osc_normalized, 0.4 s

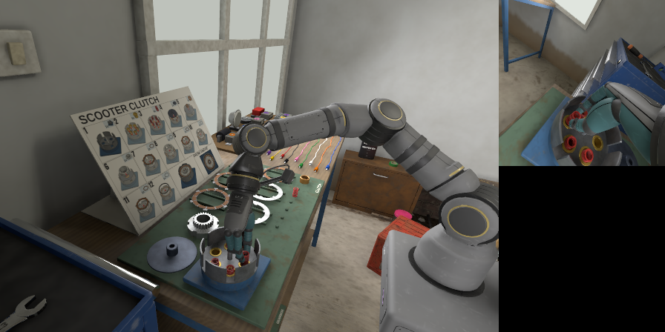R 452 257 895, -20 0 -98, 1 100 0, 4, tips 13 27 105, 13 50 106, 6 37 54. Base. Camera 303 620 1279, 35 -82 -45, -90 -42 7

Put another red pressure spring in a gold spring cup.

[-0.003, 0.002, -0.017, 0.000, 0.000, 0.000, 1.00, 0.000, 0.000, 0.000, 0.000, 0.000, 0.000, 0.000, 0.000, 0.000, 0.000, 0.000, 0.000]
